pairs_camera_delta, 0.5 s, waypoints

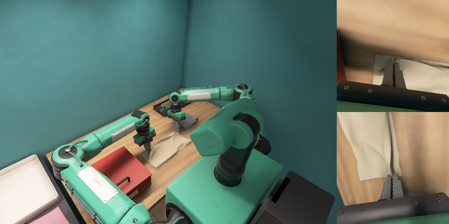R 55 109 1200, 8 95 31, -67 -18 72, 2. L -109 202 1066, 13 82 55, 70 -47 53, 2. Base. Camera 841, 3 -79 -61

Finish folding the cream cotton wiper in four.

R: position x=-2 y=+4 z=+6 rotation rx=-0.4 ry=+0.1 rz=-1.1 grip=+1 | L: position x=-2 y=+3 z=+6 rotation rx=-1.0 ry=-0.2 rz=+0.2 grip=+1 | base forward=+0 left=+0 turn_left=+0.0
